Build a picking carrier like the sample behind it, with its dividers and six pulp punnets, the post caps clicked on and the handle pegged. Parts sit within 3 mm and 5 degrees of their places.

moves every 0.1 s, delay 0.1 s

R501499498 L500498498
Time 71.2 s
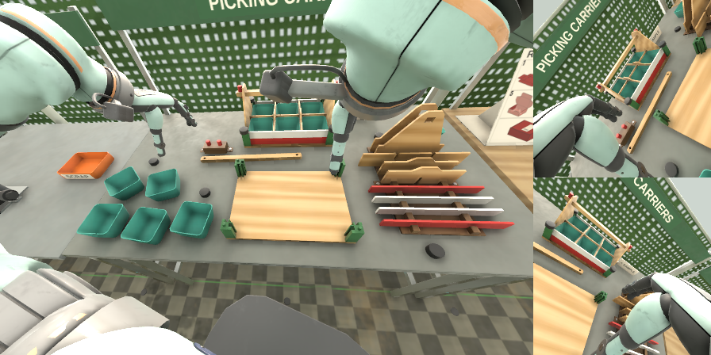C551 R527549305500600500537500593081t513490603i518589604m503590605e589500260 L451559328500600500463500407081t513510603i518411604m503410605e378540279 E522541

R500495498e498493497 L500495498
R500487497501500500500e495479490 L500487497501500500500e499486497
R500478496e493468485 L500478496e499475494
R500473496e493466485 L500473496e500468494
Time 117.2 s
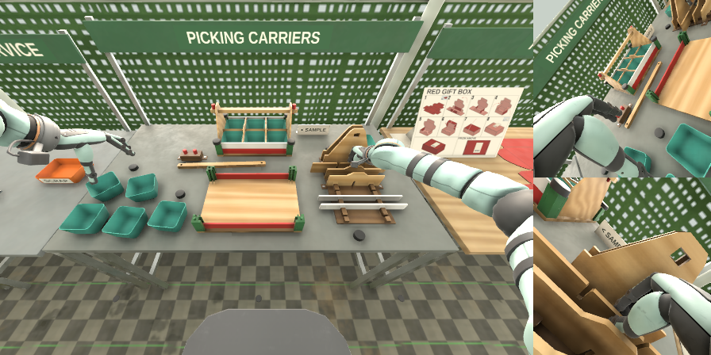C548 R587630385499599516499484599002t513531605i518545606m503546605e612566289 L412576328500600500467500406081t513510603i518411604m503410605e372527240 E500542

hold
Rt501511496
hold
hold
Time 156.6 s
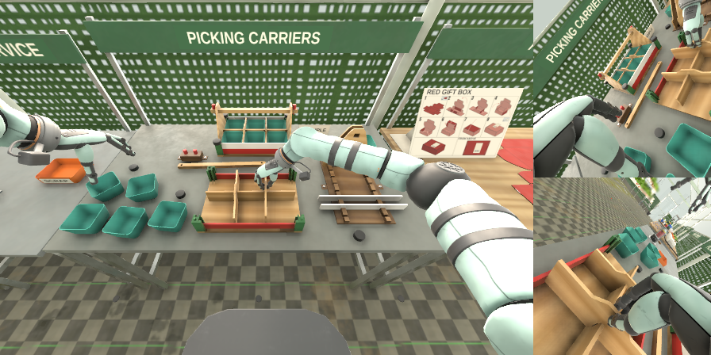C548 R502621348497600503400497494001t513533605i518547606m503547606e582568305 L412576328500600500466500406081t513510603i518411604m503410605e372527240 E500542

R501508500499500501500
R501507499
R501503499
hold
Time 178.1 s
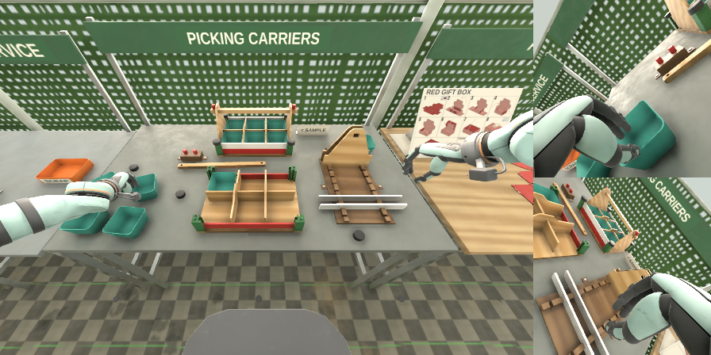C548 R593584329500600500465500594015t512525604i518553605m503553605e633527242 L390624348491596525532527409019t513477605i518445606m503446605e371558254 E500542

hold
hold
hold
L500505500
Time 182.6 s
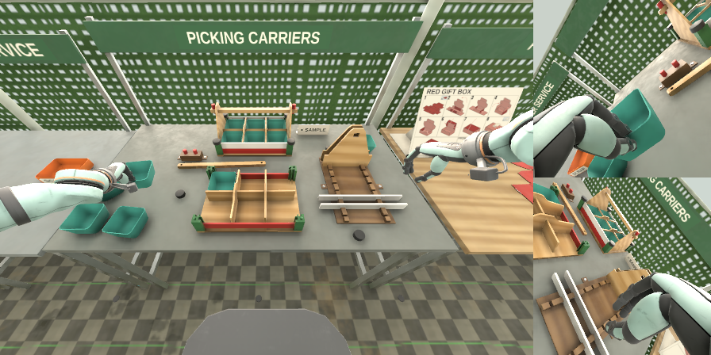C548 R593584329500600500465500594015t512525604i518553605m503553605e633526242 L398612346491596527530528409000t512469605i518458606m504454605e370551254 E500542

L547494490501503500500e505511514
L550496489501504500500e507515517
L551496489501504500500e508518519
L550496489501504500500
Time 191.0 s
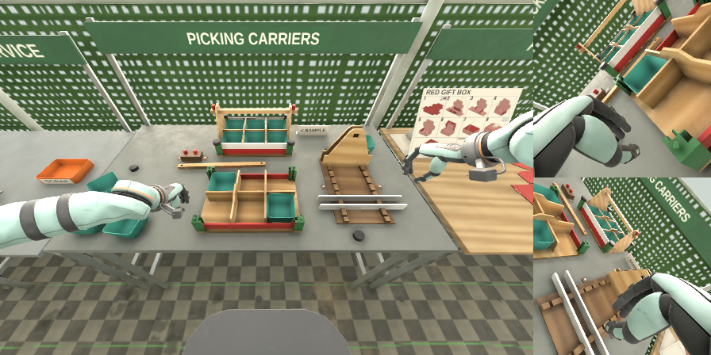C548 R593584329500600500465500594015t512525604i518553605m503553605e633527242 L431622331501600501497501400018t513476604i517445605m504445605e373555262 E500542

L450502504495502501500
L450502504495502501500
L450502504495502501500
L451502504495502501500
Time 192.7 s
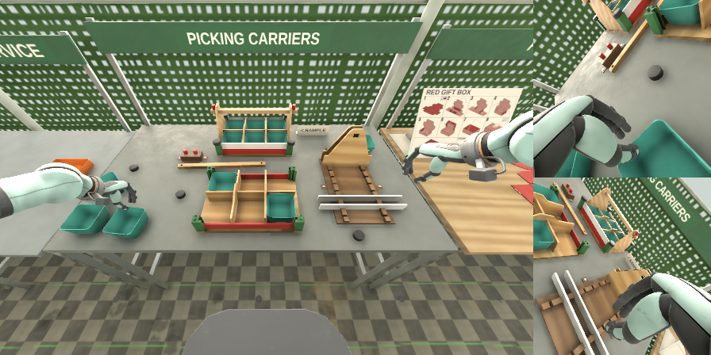C548 R593584329500600500465500594015t512525604i518553605m503553605e633527242 L390628335498599486491485402018t513476604i517445605m504445605e371548255 E500542

L501511499
L500510499
L500507499
hold
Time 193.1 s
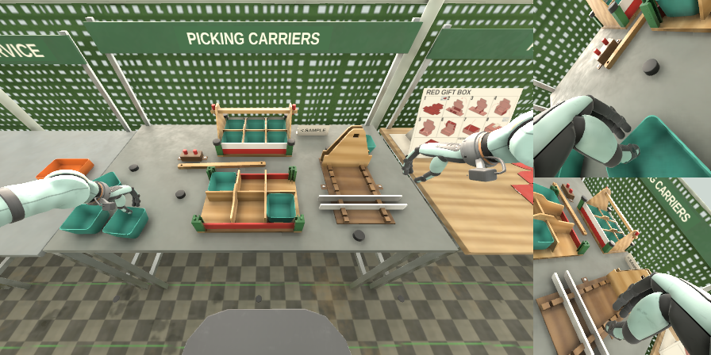C548 R593584329500600500465500594015t512525604i518553605m503553605e633527242 L390633335498599486490485402018t513476604i517445605m504445605e371551256 E500542

hold
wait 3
L501498499
L502498499
hold
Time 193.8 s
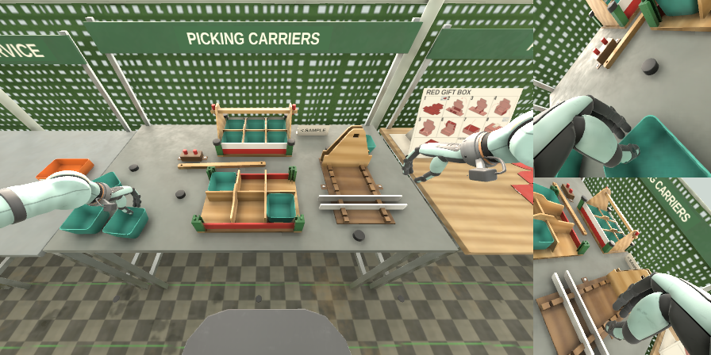C548 R593584329500600500465500594015t512525604i518553605m503553605e633527242 L391633335498599486491486402018t513476604i517445605m504445605e371551256 E500542

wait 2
Lt500495500i500505500m500505500
hold
Li500506500m500505500
Lt500496500i500506500m500505500
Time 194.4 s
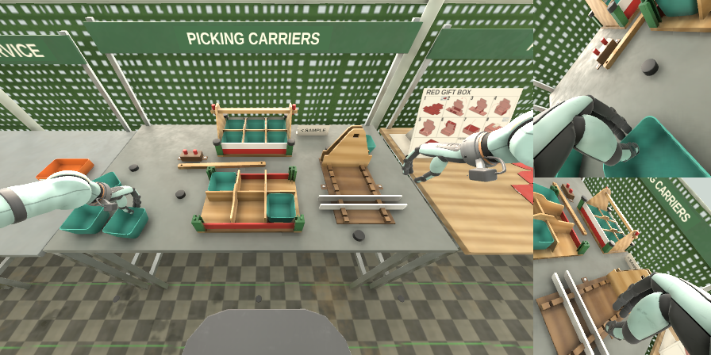C548 R593584329500600500465500594015t512525604i518553605m503553605e633527242 L391633335498599486490486402010t513472604i517449606m504450605e371551256 E500542

Lt500496500i500506500m500505500
Lt500496500i500506500m500505500
Lt500496500i500505500m500505500
Lt500498500m500502500
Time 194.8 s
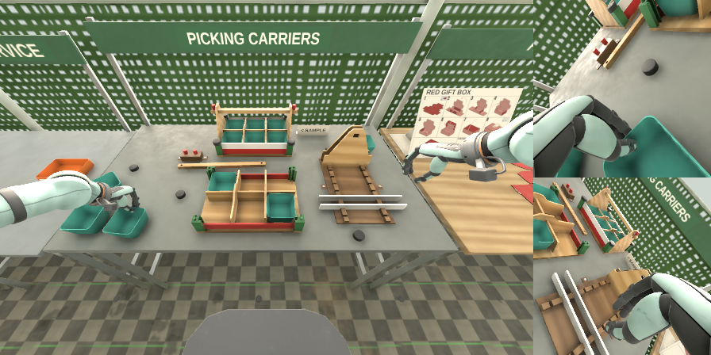C548 R593584329500600500465500594015t512525604i518553605m503553605e633527242 L391633335498599486490486402001t513469605i517455606m504455606e371551256 E500542

Lt500496498i500504498m500501499
Lt501494497i500504498
Lt501492498i500505499m500502499
hold
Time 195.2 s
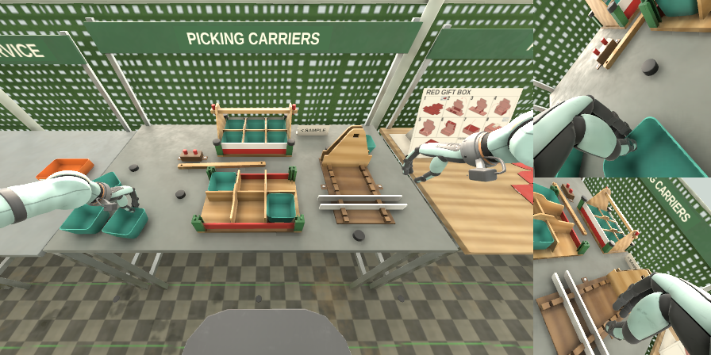C548 R593584329500600500465500594015t512525604i518553605m503553605e633527242 L391633335498599486491486402000t513468604i518457605m504455605e371551256 E500542

Lt500494499m500503499
hold
hold
Lt501494498i499503499
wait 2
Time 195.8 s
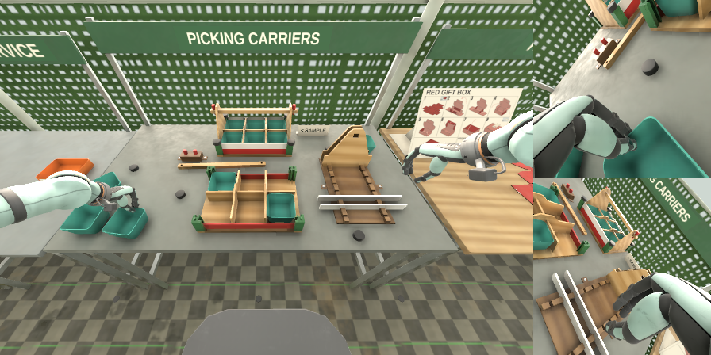C548 R593584329500600500465500594015t512525604i518553605m503553605e633527242 L391633335498599486490486402000t513468605i518456606m504456606e371551256 E500542

Lt500494498i500504499
hold
hold
hold
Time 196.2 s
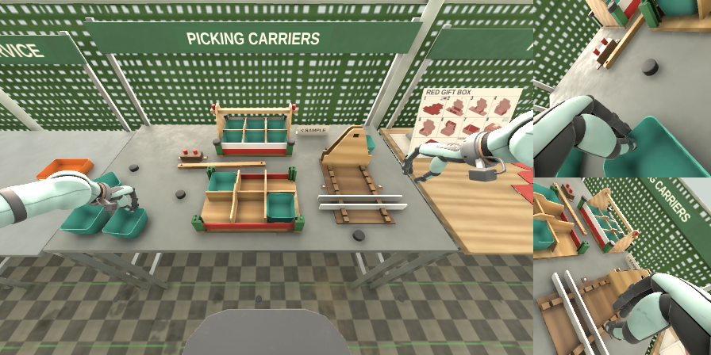C548 R593584329500600500465500594015t512525604i518553605m503553605e633527242 L391633335498599486490486402000t513468605i518457606m504456605e371551256 E500542

hold
hold
L500491499
L500483499
L500477499
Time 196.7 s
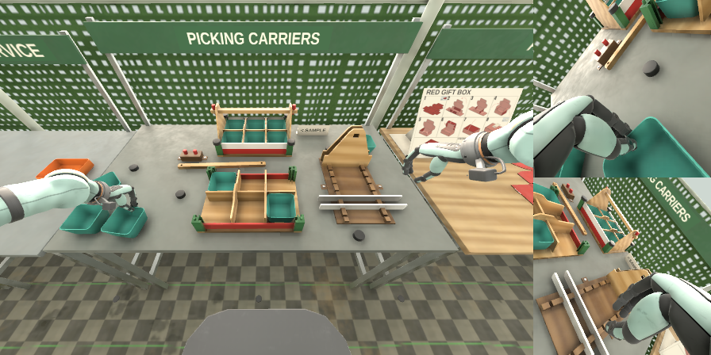C548 R593584329500600500465500594015t512525604i518553605m503553605e634527242 L391629335498599486491486401000t513468605i518457606m504456605e371549255 E500542

L500472499
L502465500500500499500
L506462501
L518471506
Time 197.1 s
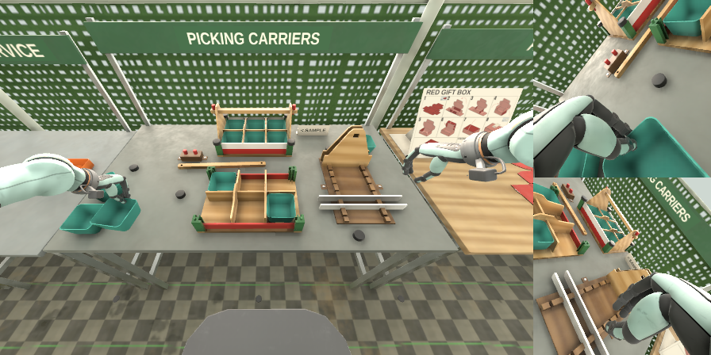C548 R593584329500600500465500594015t512525604i518553605m503553605e634527242 L392615335498599486490486401000t513468605i518457606m504456605e371542252 E500542

L532484511
L541491516499499500500e507509526
L546494518
L549494519499499500500
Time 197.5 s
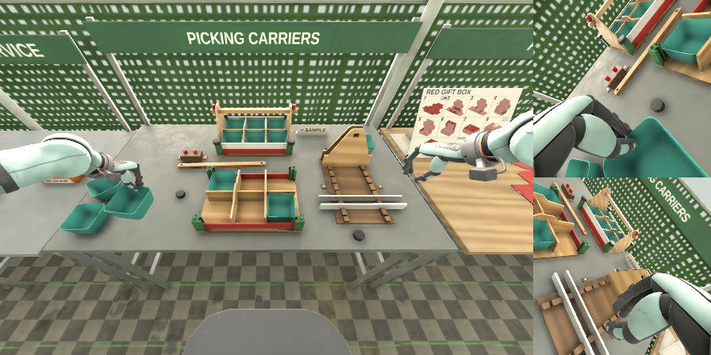C548 R593584329500600500465500594015t512525604i518553605m503553605e633526242 L409610342498599485491485402000t513468605i518457606m504456605e373545262 E500542

L549494518
L549494517
L549494517500499500500
L548495518
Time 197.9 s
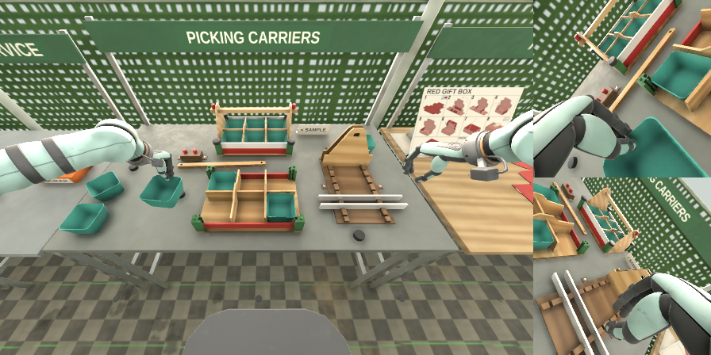C548 R593584328500600500465500594015t512525604i518553605m503553605e633526242 L430608350498599484493484402000t513468605i518457606m504456605e382550278 E500542

L548495518
L548495518499499500500
L548494518
L548494518
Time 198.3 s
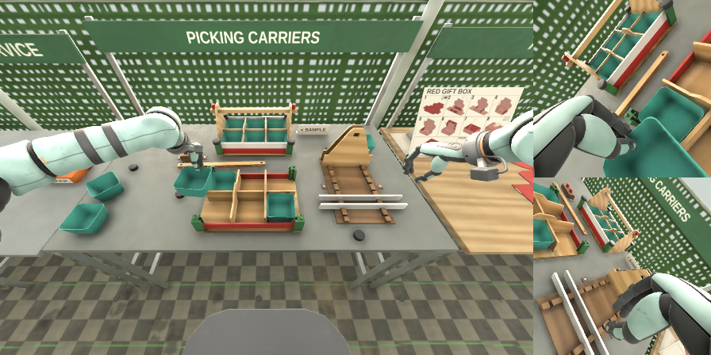C548 R593584328500600500465500594015t512525604i518553605m503553605e633526242 L452606359499598482494482402000t513468605i518457606m504456605e396553293 E500542

L548495518500499499500
L548494517
L547494517500499500500
L545495517
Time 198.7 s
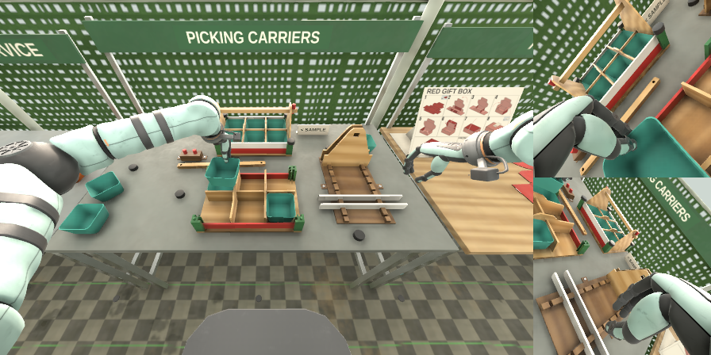C548 R592584328500600500465500594015t512525604i518553605m503553605e633526241 L474605368499598481495481402000t513468605i518457606m504456605e416554304 E500542

L541498515
L528509510
L514519505500500499500
L504521502
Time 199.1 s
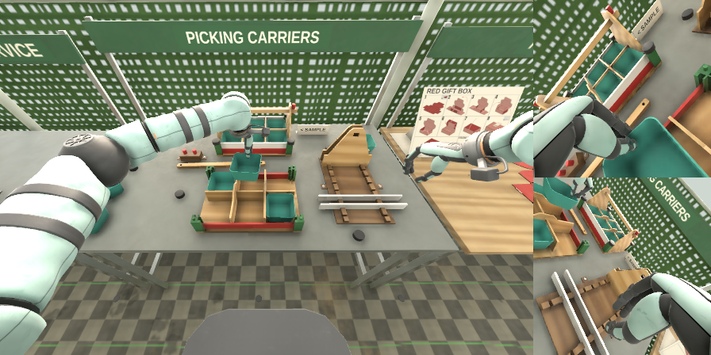C548 R592584328500600500465500594015t512525604i518553605m503553605e633526241 L487609373499598480496480402000t513468605i518457606m504456605e430557308 E500542

L499516500e506507500
L499509499
L499502498501500500500
L499499498
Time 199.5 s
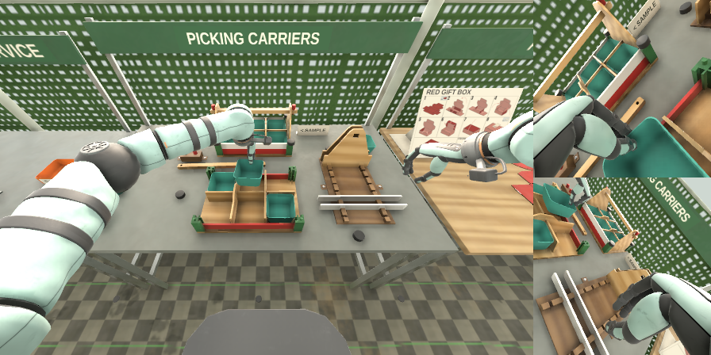C548 R592584328500600500465500594015t512525604i518553605m503553605e633526242 L488614373499598480496480402000t513468605i518457606m504456605e432559308 E500542

hold
hold
hold
L498498499
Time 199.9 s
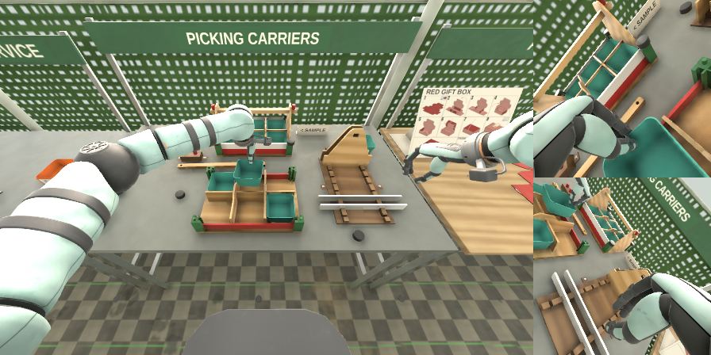C548 R592584328500600500465500594015t512525604i518553605m503553605e633526242 L488614373499598481496481402000t513468605i518457606m504456605e431559308 E500542

L497498498
hold
hold
hold
L499504499500498500500
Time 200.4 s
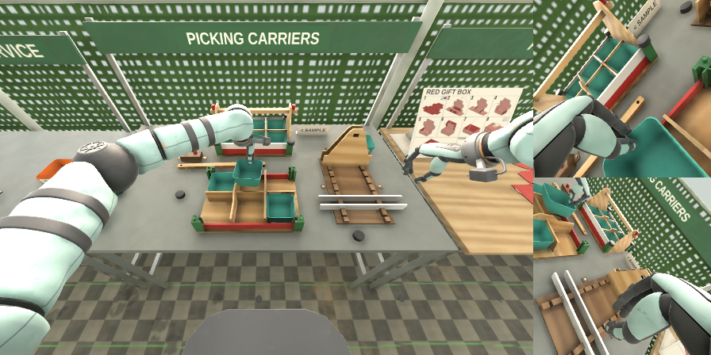C548 R592584328500600500465500594015t512525604i518553605m503553605e633526242 L487614373499598481496481402000t513468605i518457606m504456605e431559308 E500542

L499510499500496499500
L499515499501495499500
L499518499501495499500
L499520499501496500500
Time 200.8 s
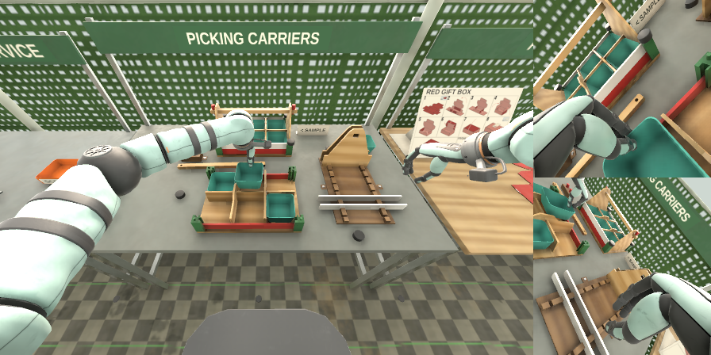C548 R592584328500600500465500594015t512525604i518553605m503553605e633526242 L487620373502598481501481402000t513468605i518457606m504456605e432562308 E500542

L499520498
L499516498
L499512499
L499508499
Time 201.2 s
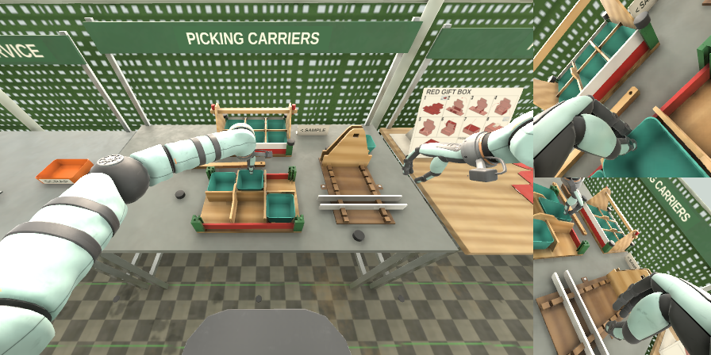C548 R592584328500600500465500594015t512525604i518553605m503553605e633526242 L487628373502598482504482402000t513468605i518457606m504456605e434567307 E500542

L499504499
L499501499
hold
hold
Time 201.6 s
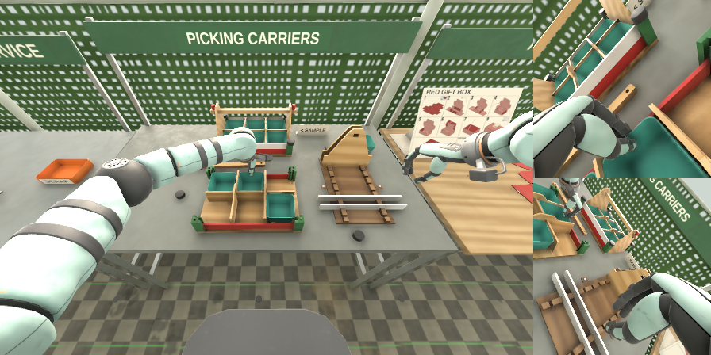C548 R592584328500600500465500594015t512525604i518553605m503553605e633527242 L487631373502598482504482402000t513468605i518457606m504456605e434568307 E500542

Lt500497499i500502499m500501499
Lt500499500i500499500m500500501
Lt500501500m500499500
Lt500501500i500497501m500498500
Lt500502500i500496501m500497500
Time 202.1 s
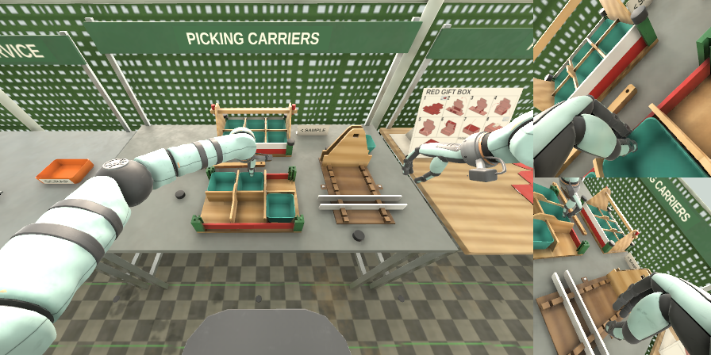C548 R592584328500600500465500594015t512525604i518553605m503553605e633527242 L487631373502598482504482402001t512471605i518458605m504456606e434568307 E500542

Lt500502499i500493501m500496500
Lt500507499i500487500m500491500
Li500488500
Lt500503500i500490499
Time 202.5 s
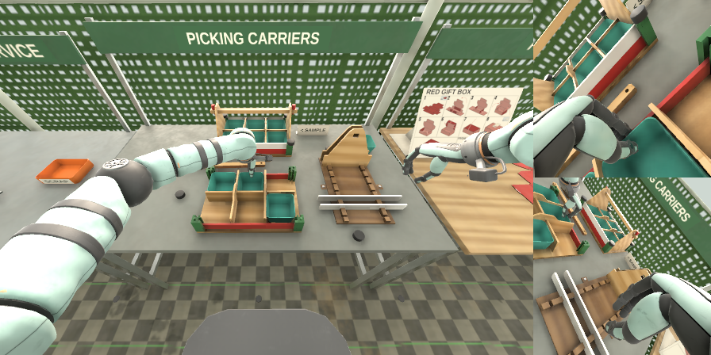C548 R592584328500600500465500594015t512525604i518553605m503553605e633526242 L487631373502598482504482402012t512475604i518450607m504449605e434568307 E500542

Li500497499
hold
hold
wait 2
L499490498
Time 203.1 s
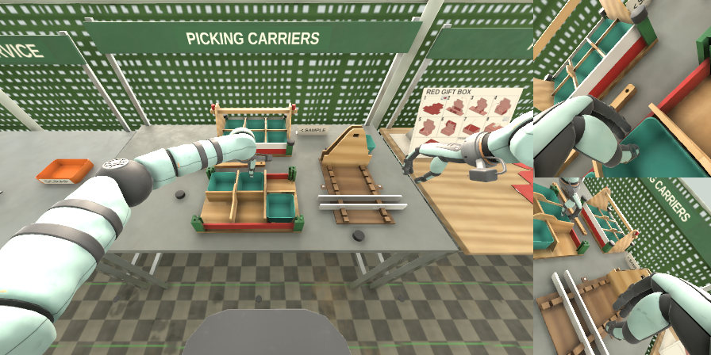C548 R592584328500600500465500594015t512525604i518553605m503553605e633526242 L487631373502598482504482402018t512476604i518445606m504445605e434568307 E500542

L498481498
L496474498
L492471498501499500500
L478478495502496500500
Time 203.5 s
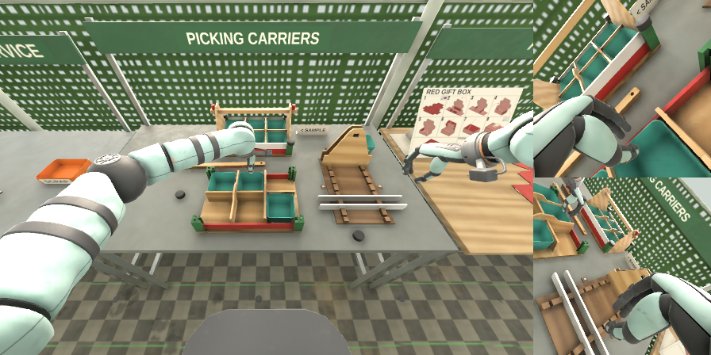C548 R592584328500600500465500594015t512525604i518553605m503553605e633526242 L486622373502598482504482402018t512476604i518445606m504445605e430563307 E500542

L462489492503493500500e465491494
L452496491504492500500e459493489
L447499490505491501500
R499498499500501500500 L446499490505490501500
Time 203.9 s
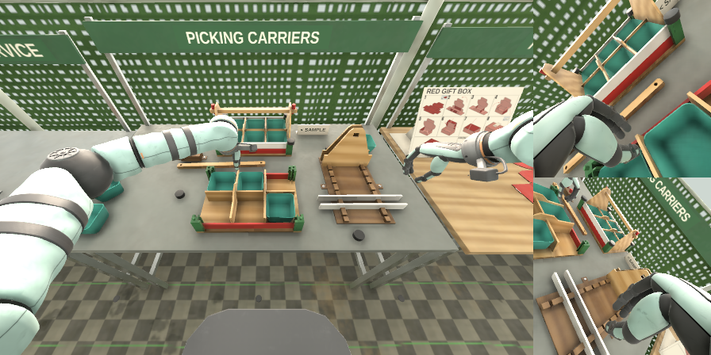C548 R592584328500600500465500594015t512525604i518553605m503553605e633526241 L469618370503599489515488402018t512476604i518445606m504445605e412559302 E500542

L446500490505490501500
L446499490505491502500
L447499490505491502500
L447499490505491502500
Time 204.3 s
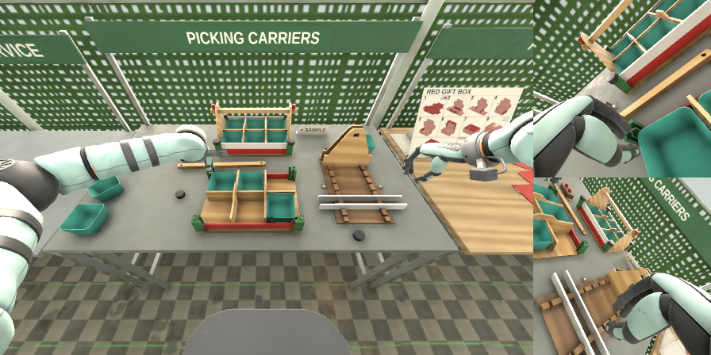C548 R593584328500600500466500594015t512525604i518553605m503553605e633526242 L445618366502600498529497404018t512476604i518445606m504445605e396558292 E500542

L446500490505490502500
L446500490504490502500e477492478
L447499490504491503500
L448499490505491503500
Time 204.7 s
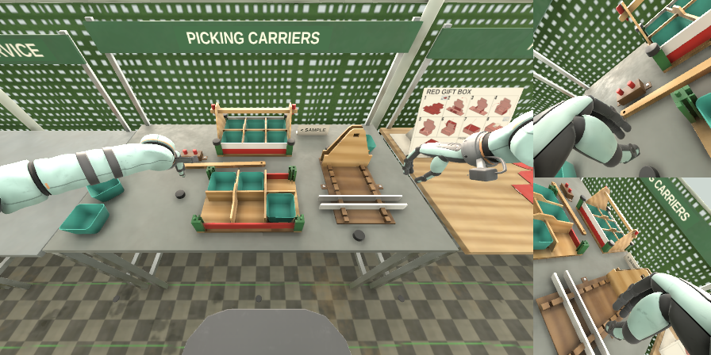C548 R593584328500600500466500594015t512525604i518553605m503553605e633526242 L421618362499600505543505410018t512476604i518445606m504445605e385555281 E500542

L447499490505490503500
L447499490505490503500
L447499490505490503500
L448499490504490504500
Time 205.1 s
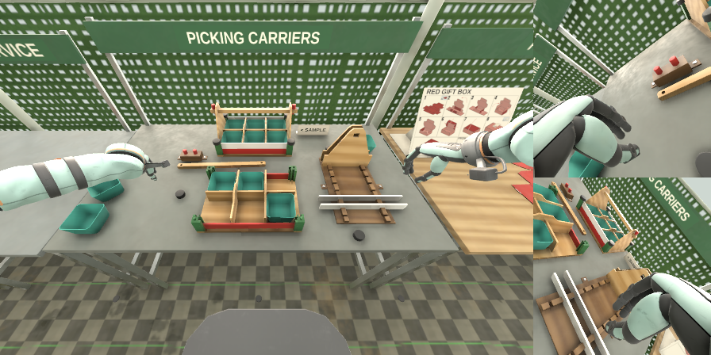C548 R593584329500600500466500594015t512525604i518553605m503553605e633526242 L397619358493599512555514418018t512476604i518445606m504445605e378553271 E500542

L448500491504491504500e492494485
L447500491504491504500e493495486
L448499490504490504500e494497487
L453501491504491504500e496500491
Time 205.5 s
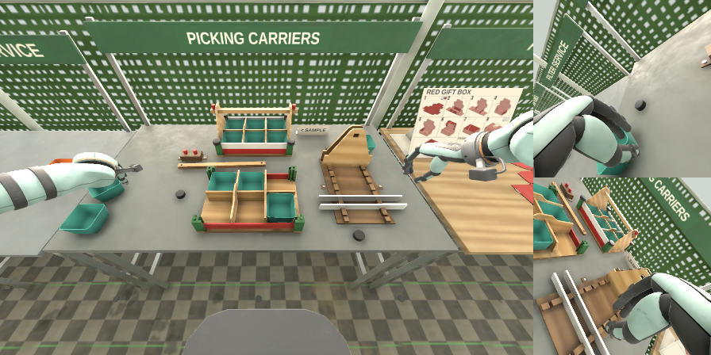C548 R593584329500600500466500594015t512525604i518553605m503553605e633527242 L374619354486598517566522428018t512476604i518445606m504445605e374550264 E500542

L461504493503493504500e498503495
L476509495502495502500e500506500
L489512497501498501500
L497508498
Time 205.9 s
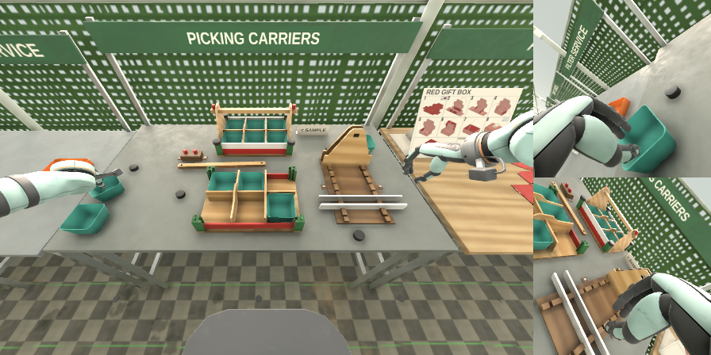C548 R593584329500600500466500594015t512525604i518553605m503553605e634527242 L359623352480596519571527435018t512476604i518445606m504445605e374552263 E500542

L500502499
hold
hold
hold
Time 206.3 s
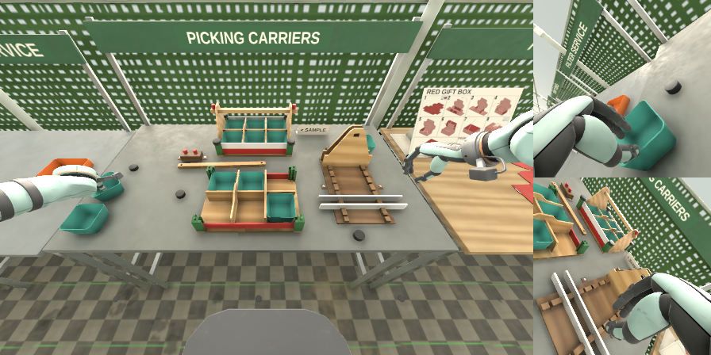C548 R593584329500600500466500594015t512525604i518553605m503553605e633526242 L358624352480596519571528435018t512476604i518445606m504445605e374553263 E500542

hold
L501498500
L502498500
hold
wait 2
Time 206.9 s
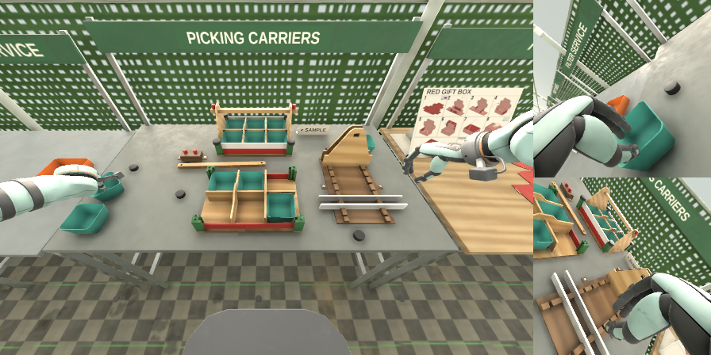C548 R593584329500600500466500594015t512525604i518553605m503553605e633527242 L359624352480596519571528435018t512476604i518445606m504445605e374553263 E500542

L500504498
L500510498500499501500
L499513499
L500513499
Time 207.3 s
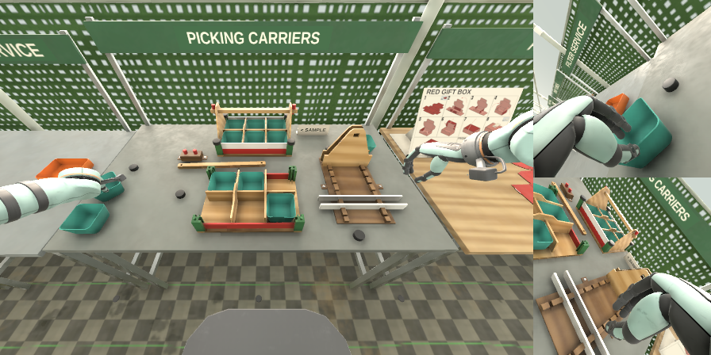C548 R593584329500600500466500594015t512525604i518553605m503553605e633527242 L359628352479596518571528436018t512476604i518445606m504445605e375555264 E500542

L500511499
L501509499
L500505499
hold
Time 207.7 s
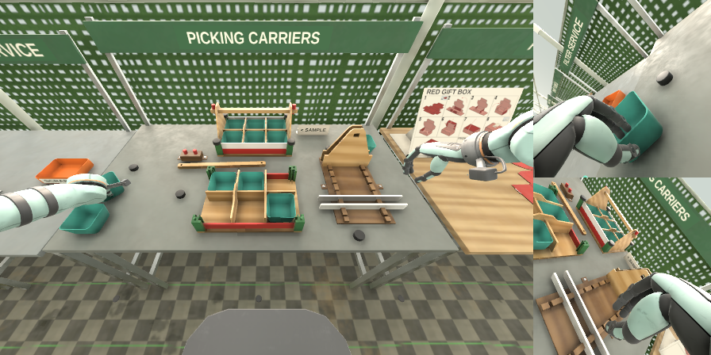C548 R593584329500600500466500594015t512525604i518553605m503553605e633526242 L359633352479596518571528436018t512476604i518445606m504445605e375558265 E500542

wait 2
Lt500495500i500506500m500505500
hold
Lt500495500i500506500m500505500
Lt500495500i500506500m500506500
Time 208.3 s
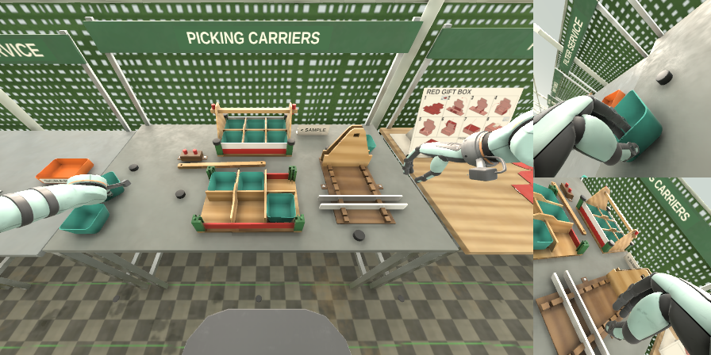C548 R593584329500600500466500594015t512525604i518553605m503553605e633526242 L359633352479596518571528436010t513472604i518450606m504449605e375558265 E500542

Lt500496500i500506500m500505500
Lt500496500i500507500m500506500
Lt500495500m500505499
Lt500498499i500503499m500501499
